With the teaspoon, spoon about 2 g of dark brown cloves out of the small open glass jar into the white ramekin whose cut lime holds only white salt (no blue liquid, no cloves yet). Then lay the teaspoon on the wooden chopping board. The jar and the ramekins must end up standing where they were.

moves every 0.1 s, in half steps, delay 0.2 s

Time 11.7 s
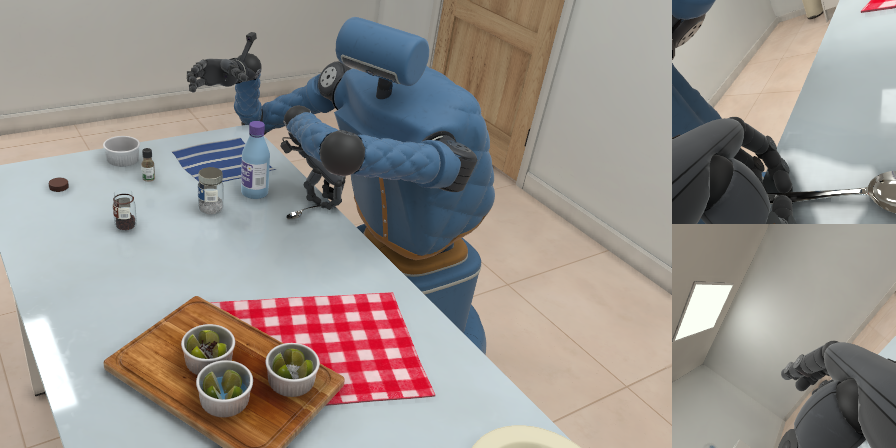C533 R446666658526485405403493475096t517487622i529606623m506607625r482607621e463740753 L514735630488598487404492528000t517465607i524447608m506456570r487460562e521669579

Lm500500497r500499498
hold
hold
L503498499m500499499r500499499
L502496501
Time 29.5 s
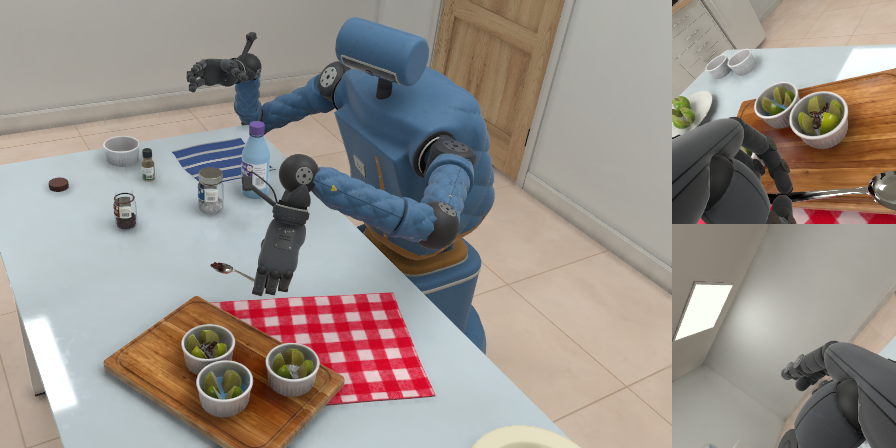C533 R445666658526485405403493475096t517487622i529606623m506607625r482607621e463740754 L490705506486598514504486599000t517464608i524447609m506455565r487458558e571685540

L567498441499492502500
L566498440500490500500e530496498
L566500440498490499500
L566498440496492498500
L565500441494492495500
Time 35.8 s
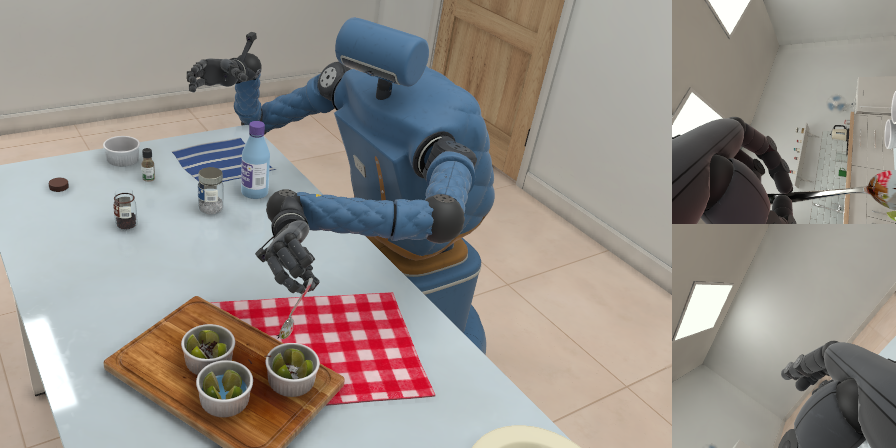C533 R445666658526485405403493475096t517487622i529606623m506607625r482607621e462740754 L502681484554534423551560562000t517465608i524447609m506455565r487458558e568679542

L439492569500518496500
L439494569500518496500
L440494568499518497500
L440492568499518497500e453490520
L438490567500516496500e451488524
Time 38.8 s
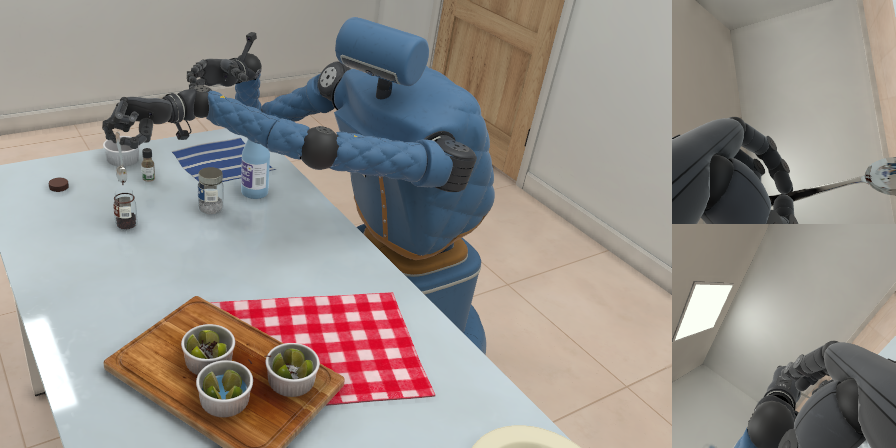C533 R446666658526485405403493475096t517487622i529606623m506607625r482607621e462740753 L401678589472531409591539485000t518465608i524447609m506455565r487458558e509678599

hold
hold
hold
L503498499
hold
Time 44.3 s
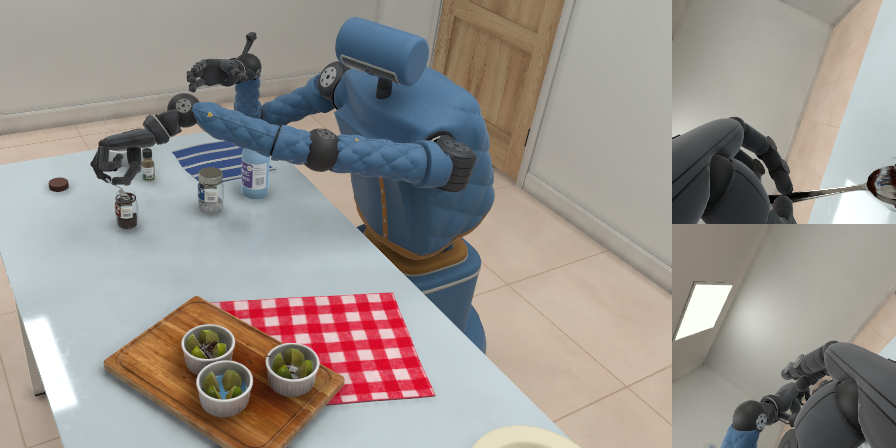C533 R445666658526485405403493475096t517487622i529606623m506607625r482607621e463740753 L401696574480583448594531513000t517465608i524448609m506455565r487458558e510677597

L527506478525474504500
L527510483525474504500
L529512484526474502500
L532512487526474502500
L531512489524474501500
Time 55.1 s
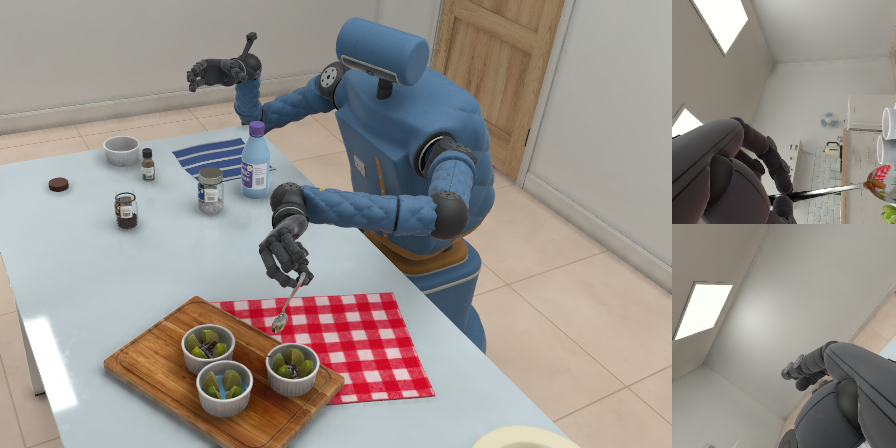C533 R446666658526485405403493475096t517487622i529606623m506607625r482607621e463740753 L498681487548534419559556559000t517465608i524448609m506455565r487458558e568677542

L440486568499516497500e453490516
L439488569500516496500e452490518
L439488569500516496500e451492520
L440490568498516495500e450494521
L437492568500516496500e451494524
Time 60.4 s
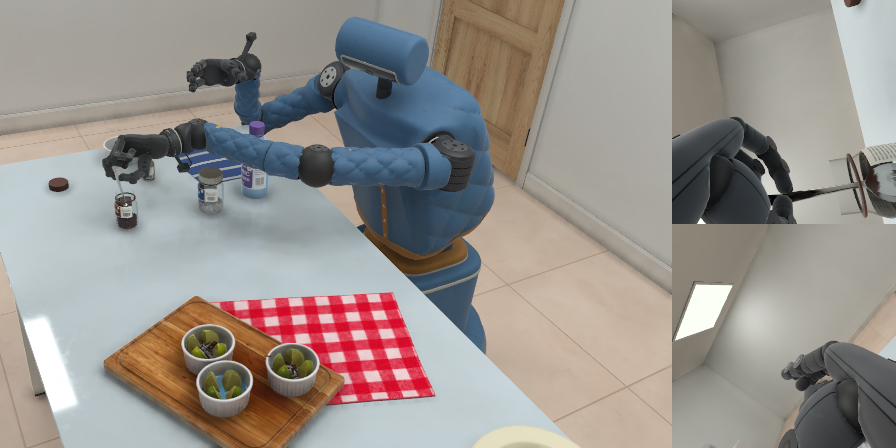C533 R445666658526485405403493475096t517487622i529606623m506607625r482607621e463740753 L400702587472533410593532483000t517465608i524448609m506455565r487458558e509688597

L501506494521502491500
L502502496523502492500
L504502493523502490500
L501498494523502492500
L502494488522502493500
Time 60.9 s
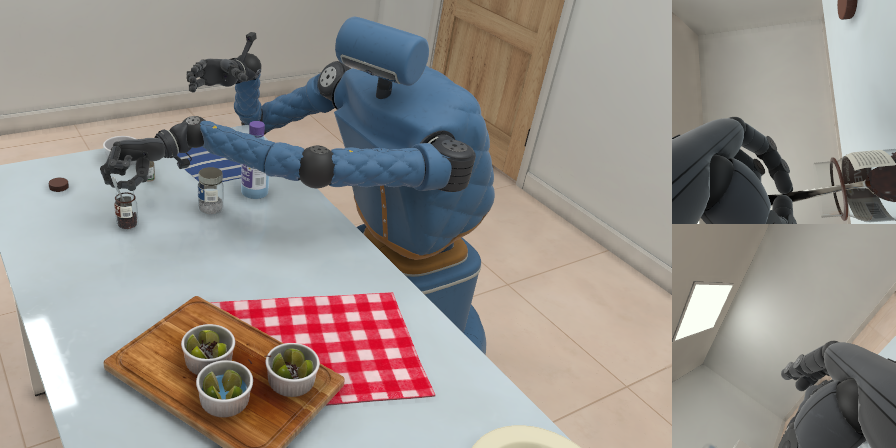C533 R445666658526485405403493475096t517487622i529606623m506607625r482607621e463740753 L399705586475550417596527487000t517465608i524448609m506455565r487458558e509687597

L500486487521504495500
L500480482520502497500
L499478484519502499500
L500480482519504499500
L502480483518502500500
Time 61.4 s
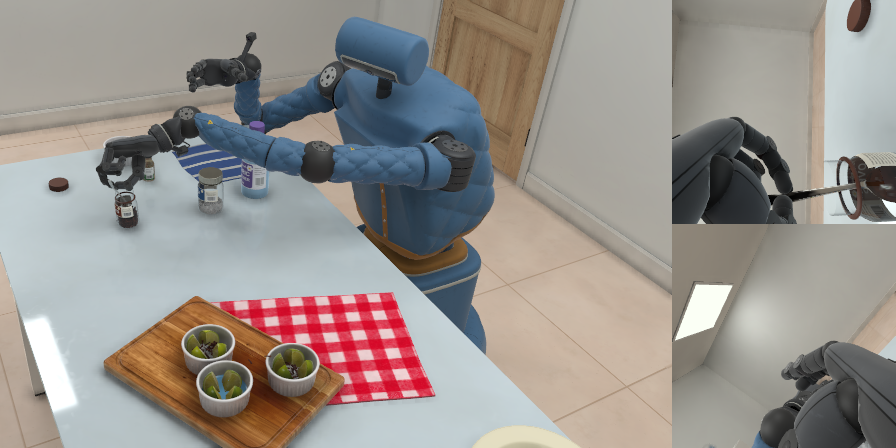C533 R445666658526485405403493475096t517487622i529606623m506607625r482607621e463740753 L398703583476567430597523490000t517465608i524448609m506455565r487458558e509684599

L506480485515500501500
L509480487514498503500
L510482485515494506500e501484503
L513484484515490506500e501482503
L516482483515486506500
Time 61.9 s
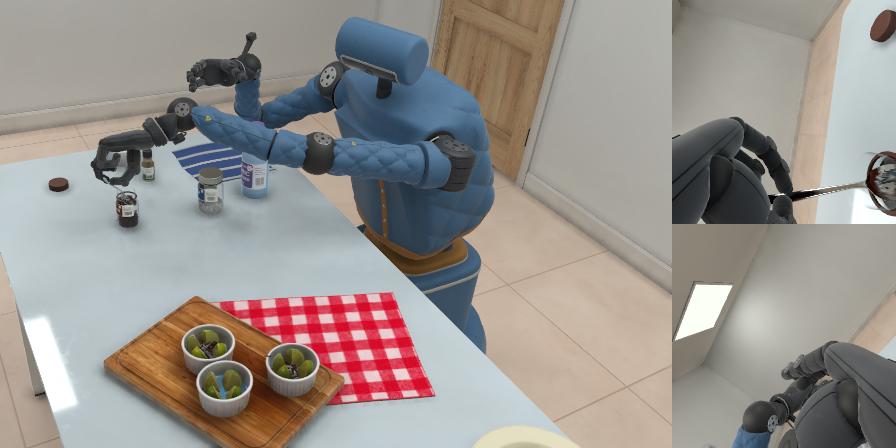C533 R445666658526485405403493475096t517487622i529606623m506607625r482607621e463740753 L397699580476577441596526493000t517465608i524448609m506455565r487458558e509680599

L518488482515482506500
L521490482515480506500
L522494480518478505500
L525498479520474506500
L526502480520474504500
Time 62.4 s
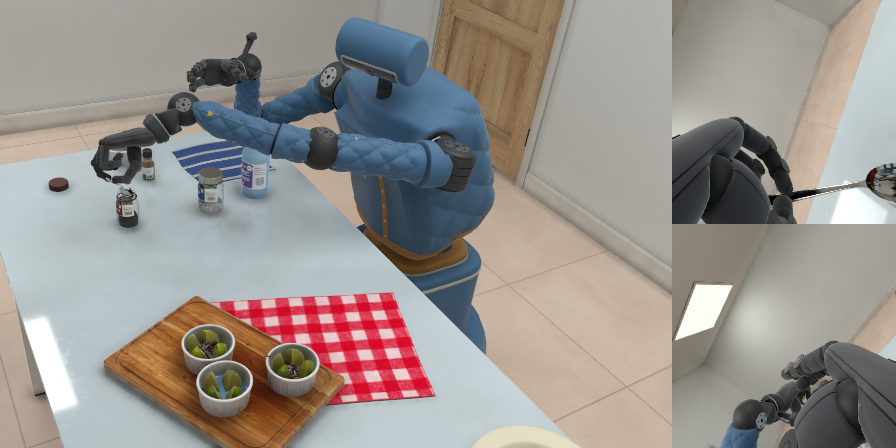C533 R446666658526485405403493475096t517487622i529606623m506607625r482607621e462740753 L400696575480584449595530512000t517465608i524447609m506455565r487458558e510677598

L527506478522474505500
L525508482523474503500
L527510483523474503500
L529508488523474503500
L532510487524474501500
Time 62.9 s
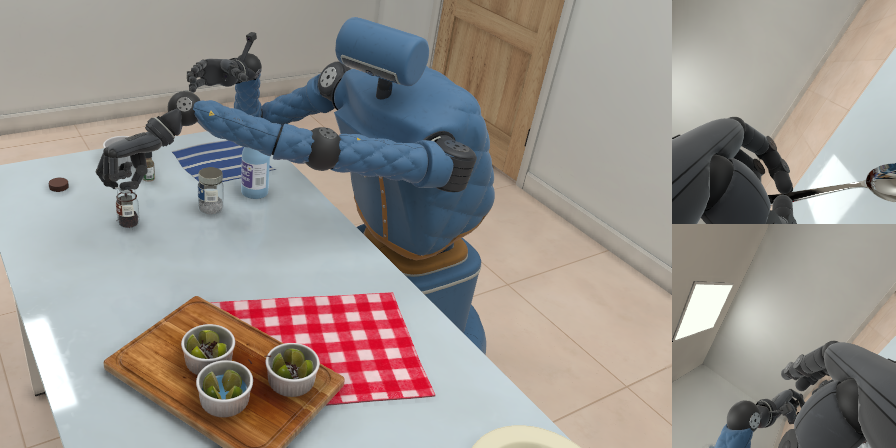C533 R445666658526485405403493475096t517487622i529606623m506607625r482607621e462740753 L406698570488592463587528541000t517465608i524447609m506455565r487458558e510676597

L531512492524474501500
L531512493524474501500
L530512495525474500500
L529510497525476500500
L526510498527478501500
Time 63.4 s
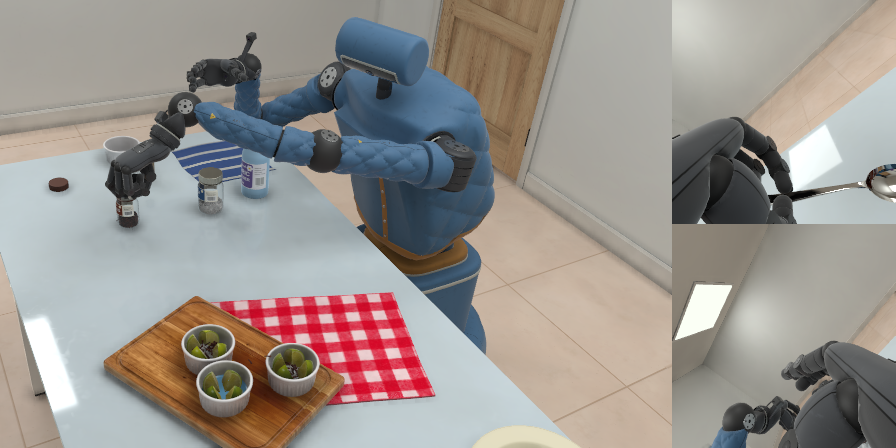C533 R445666658526485405403493475096t517487622i529606623m506607625r482607621e462740753 L413702568493598483573517566000t517465608i524447609m506455565r487458558e511676594

L526510498529480502500e504494493
L525510500529482502500
L525508500529482502500
L520506504524486501500
L515504501515490501500
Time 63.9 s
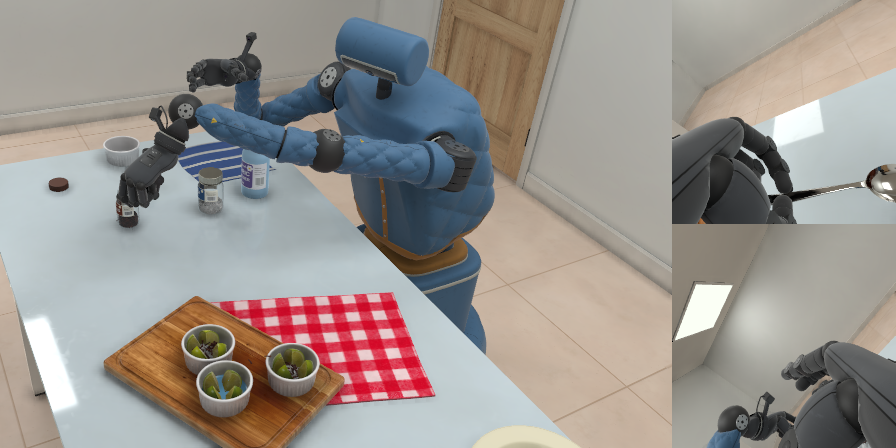C533 R445666658526485405403493475096t517487622i529606623m506607625r482607621e462740753 L418705569494600508558497581000t517465608i524447609m506455565r487458558e513675591

L511502501509494500500
hold
L506498501
hold
hold
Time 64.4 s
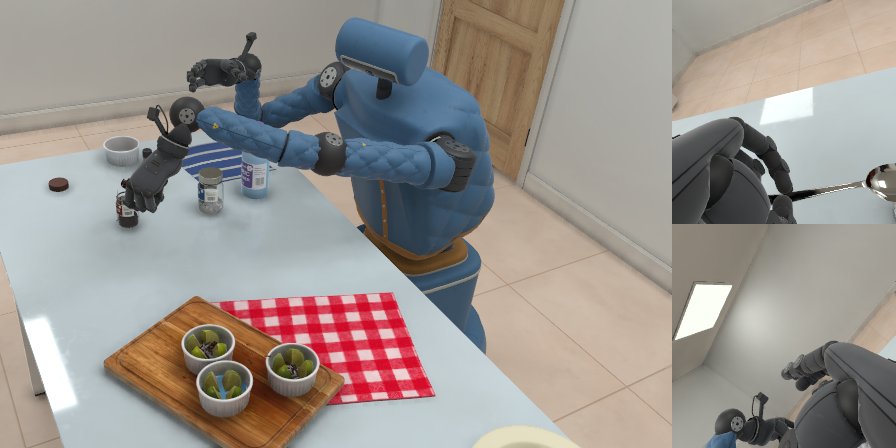C533 R446666658526485405403493475096t517487622i529606623m506607625r482607621e462740753 L420706569493598518552489585000t517465608i524447609m506455565r487458558e513676590

hold
L506500501
hold
hold
L507500499
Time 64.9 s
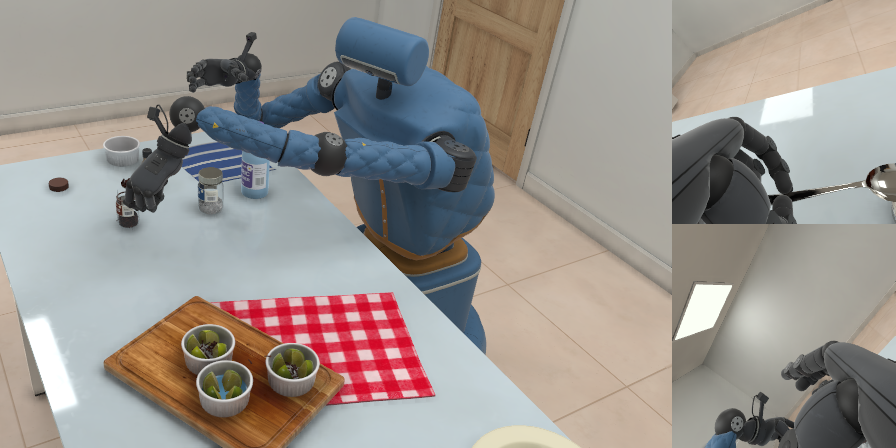C533 R445666658526485405403493475096t517487622i529606623m506607625r482607621e462740753 L420706570493598518552489584000t517465608i524447609m506455565r487458558e513676589

hold
hold
L513498493e509498487
L521498486
L536498471499496502500
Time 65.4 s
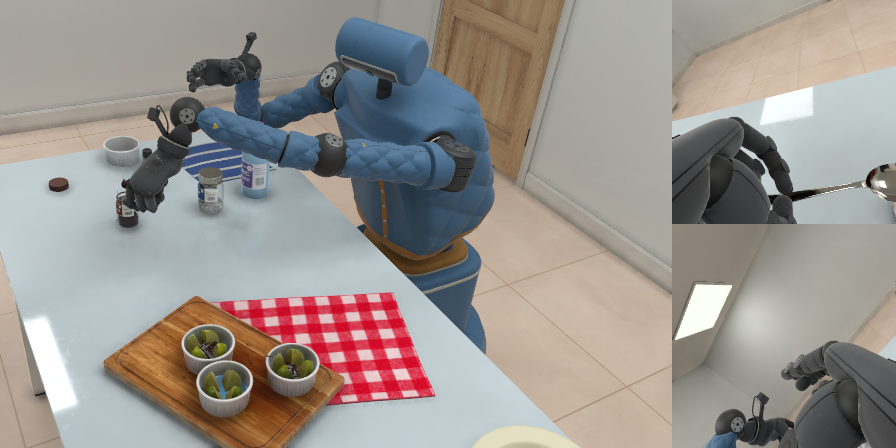C533 R445666658526485405403493475096t517487622i529606623m506607625r482607621e462740753 L420706569493598517552489584000t517465608i524447609m506455565r487458558e514676587

L547498462499494502500
L559496448502492501500
L565494441502492501500
L570494435500492500500
L570494435500492500500
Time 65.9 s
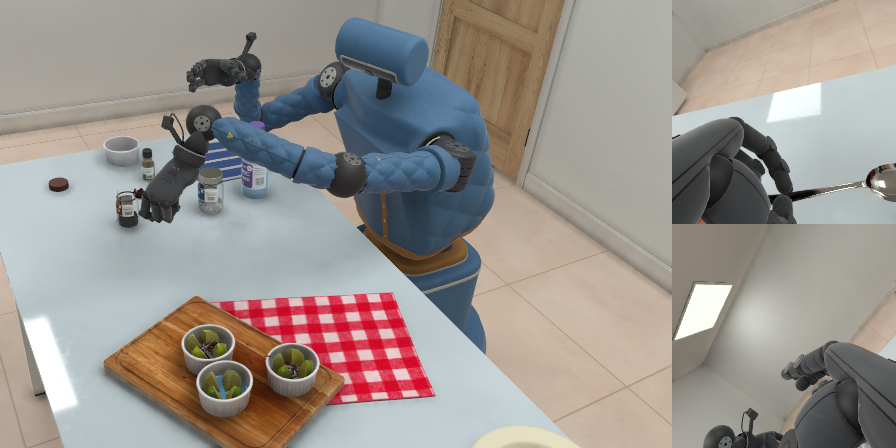C533 R445666658526485405403493475096t517487622i529606623m506607625r482607621e462740753 L433706558490598516548490587000t517465608i524447609m506455565r487458558e526678568

L570496435500492500500
L569498437500492500500e556504455
L569498437502490501500
L569496437502490501500
L570498435501492498500
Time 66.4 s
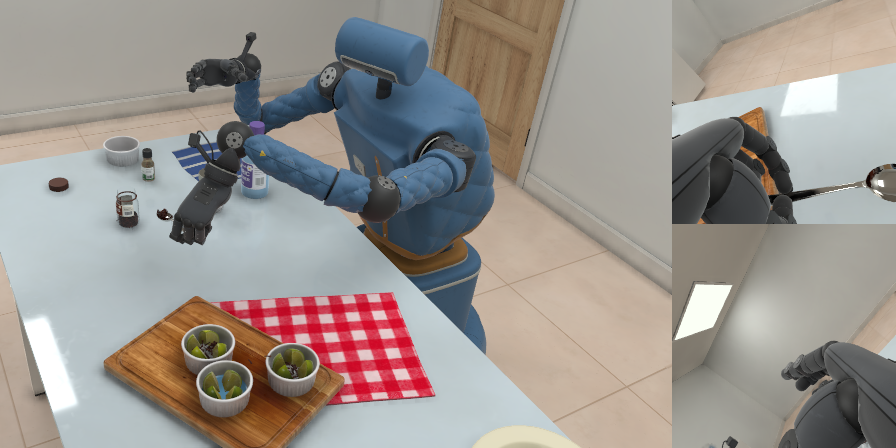C533 R445666658526485405403493475096t517487622i529606623m506607625r482607621e463740753 L451705540488598515540491591000t517465608i524447609m506455565r487458558e542680553

L569498437501492498500
L569498437500490500500
L569498437500490500500e552504478
L569498437500492500500e549500480
L568498436500492500500
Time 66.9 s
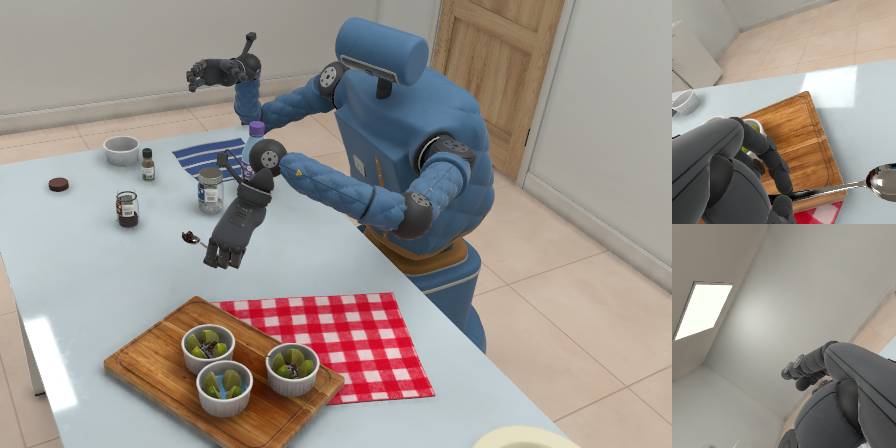C533 R445666658526485405403493475096t517487622i529606623m506607625r482607621e463740754 L469705522487598514532490594000t517465608i524447609m506455565r487458558e558682544

L567498438500492500500i500504498
L567498438500490500500
L567498438500490500500
L567498438500492500500
L567498438500492500500
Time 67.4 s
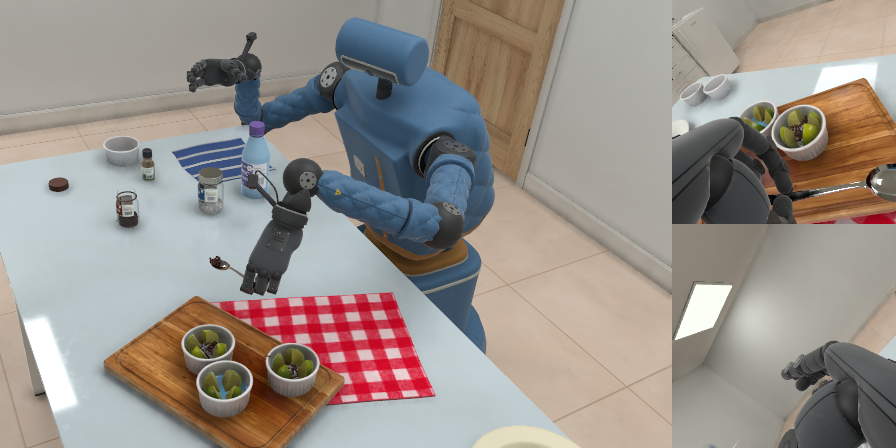C533 R446666658526485405403493475096t517487622i529606623m506607625r482607621e462740753 L487705505486598513524490597000t517465608i524448609m506455565r487458558e572684540

L568498436500490500500e531498496
L569500437500490500500e533496497
L568498439498490499500
L566500440496492498500
L564500439497492496500
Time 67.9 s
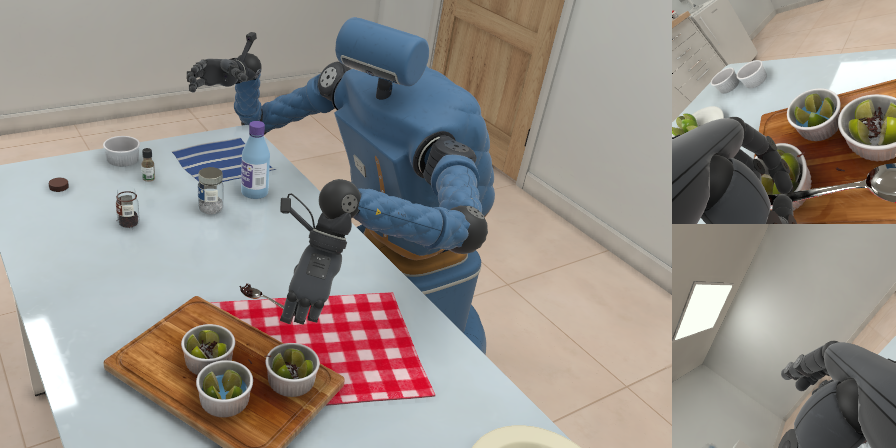C533 R446666658526485405403493475096t517487622i529606623m506607625r482607621e462740753 L504705488486598512515491598000t517465608i524448609m506455565r487458558e582684539

L564502439496492495500
L564500439492492494500
L563502441492492494500
L560502441492492494500
L554502449492494494500
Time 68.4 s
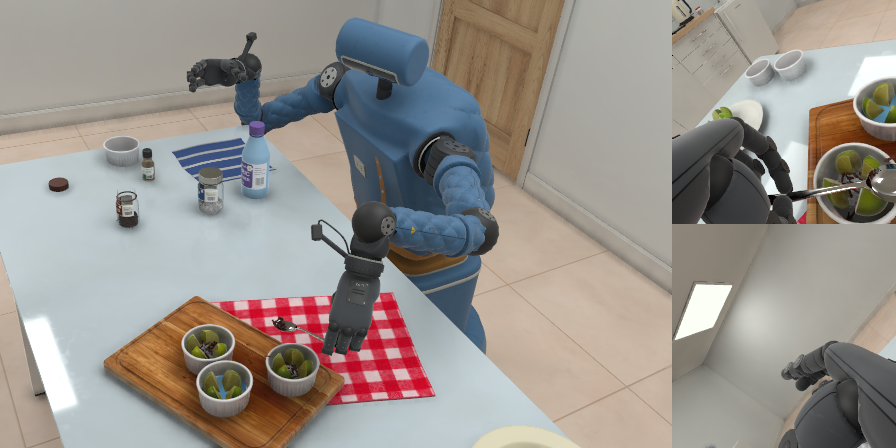C533 R446666658526485405403493475096t517487622i529606623m506607625r482607621e462740753 L521706471490599506508495600000t517465608i524448609m506455565r487458558e586685539

L544502460492494494500
L531500471
L518500482496498498500
L509498491
Le496490500
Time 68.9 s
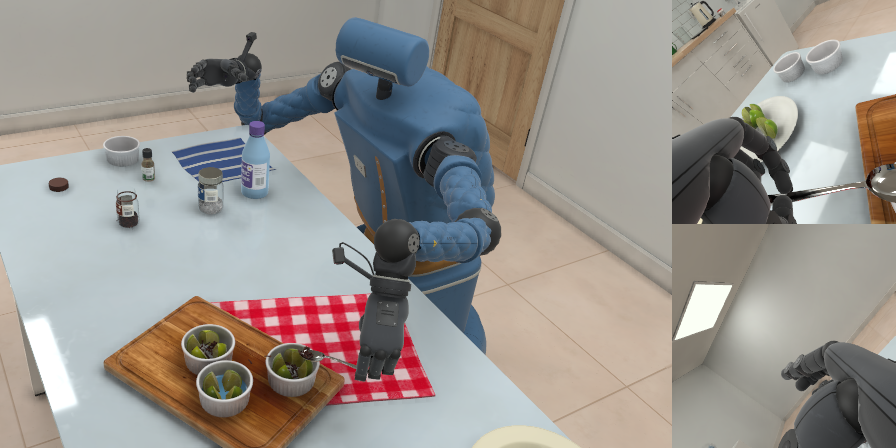C533 R446666658526485405403493475096t517487622i529606623m506607625r482607621e462740753 L532706460494600500504500600000t517465608i524448609m506455565r487458558e587685539

hold
hold
L502500501
hold
hold
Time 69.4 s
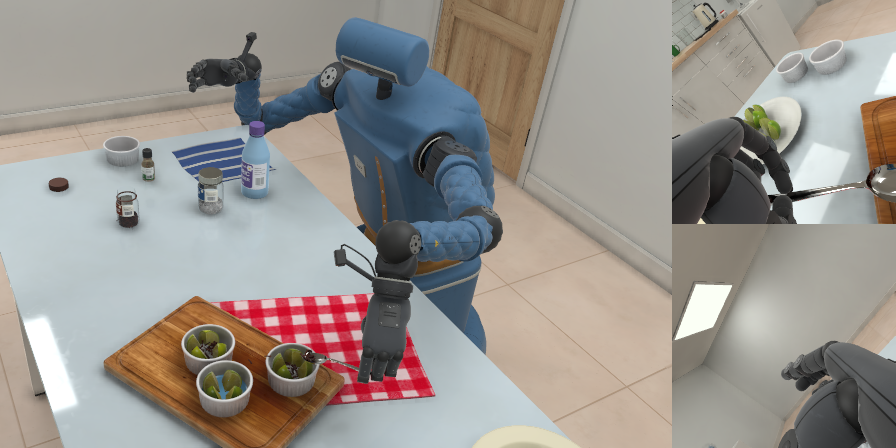C533 R446666658526485405403493475096t517487622i529606623m506607625r482607621e462740753 L532706460494600500503500600000t517465608i524448609m506455565r487458558e588683539

hold
L500494500497500496500
L497490501495502493500
L494484503489504487500
L492480503485506481500
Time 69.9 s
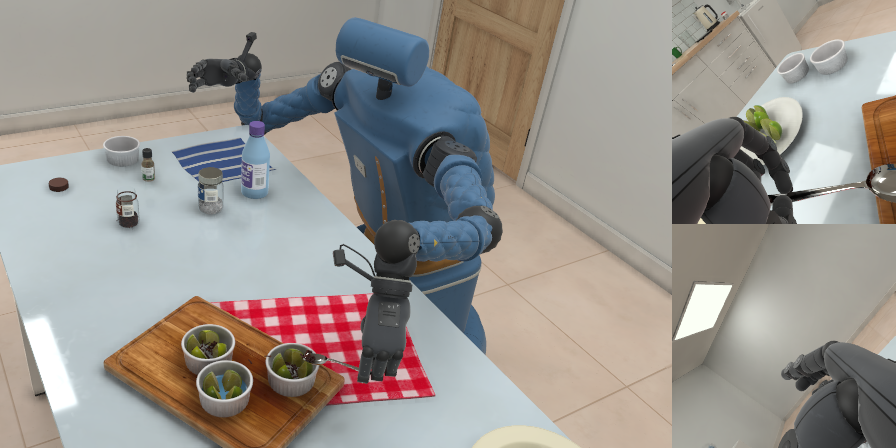C533 R446666658526485405403493475096t517487622i529606623m506607625r482607621e462740753 L532705460497600498504502600000t517465608i524448609m506455565r487458558e587683539

L487476502481506476500
L486474506477506474500
L483474507476506474500
L482474509476508472500
L481476510476508472500
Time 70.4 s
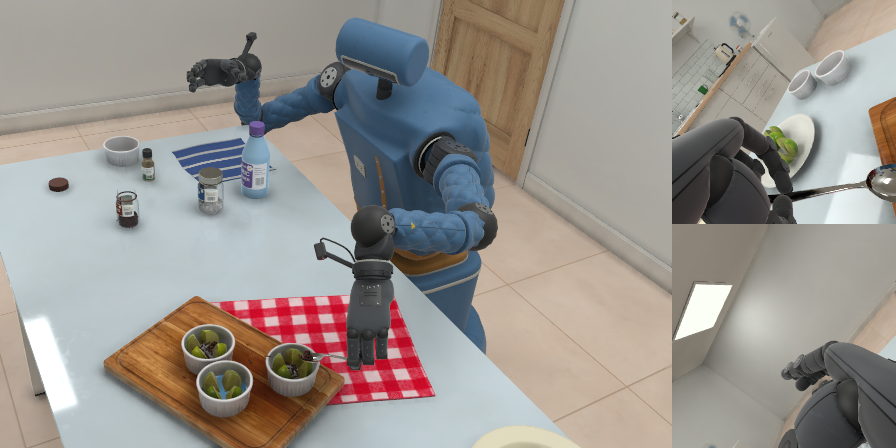C533 R446666658526485405403493475096t517487622i529606623m506607625r482607621e462740753 L529699460518596478512520597000t517465608i524448609m506455565r487458558e584682539

L480476512476506474500
L479476514475506475500
L478478516475508475500
L478480516475508475500
L479480518475508475500
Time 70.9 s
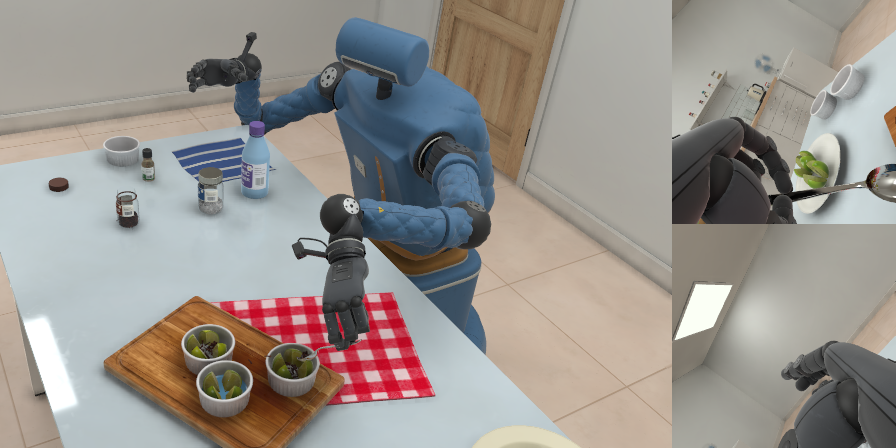C533 R446666658526485405403493475096t517487622i529606623m506607625r482607621e462740753 L523692463538581455526538589000t517465608i524448609m506455565r487458558e581682539

L478482520475506475500
L477484522474506477500
L476486524474508477500e490498502
L477488522475508475500
L478490520475506478500
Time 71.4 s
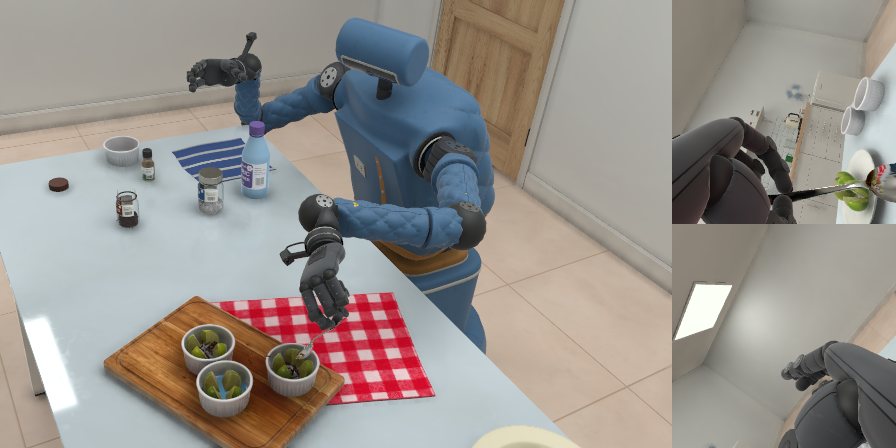C533 R445666658526485405403493475096t517487622i529606623m506607625r482607621e462740753 L517687468550557434542551575000t517465608i524448609m506455565r487458558e579682539

L484494518479506480500
L488496514485504485500
L494498508490502493500
L498498504
L502498501
